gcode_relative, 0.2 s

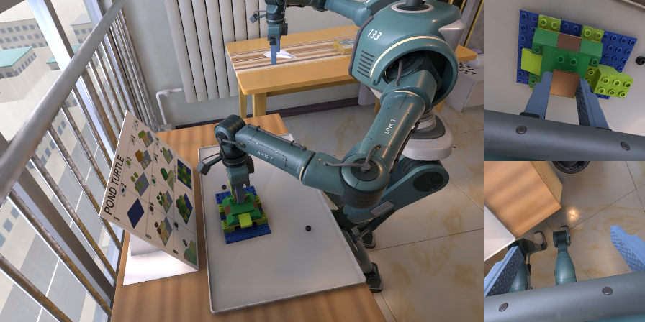R 420 -220 255, 0 0 -100, 0 -100 0, 110. L 454 390 103, 0 0 -100, 41 -91 0, 31. Base. Camera 286 943 700, 20 -74 -64, -98 -19 -8

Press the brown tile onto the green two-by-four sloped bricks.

T2 G91 G1 X-0.9 Y1.1 Z-1.1 A0.0 B0.0 C0.2 S0.0
